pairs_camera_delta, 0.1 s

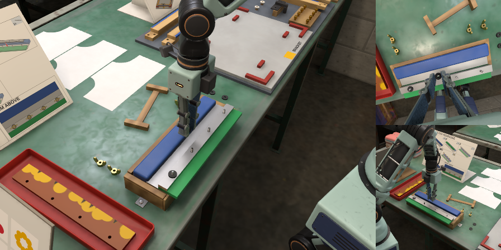R -1 0 834, -6 71 70, 53 -58 62, 19. Base. Camera 1520, 5 -71 -70

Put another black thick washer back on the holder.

position x=+10 y=+28 z=-21 rotation rx=-0.6 ry=+0.1 rz=-0.3 grip=-19 | base forward=+0 left=+0 turn_left=+0.0
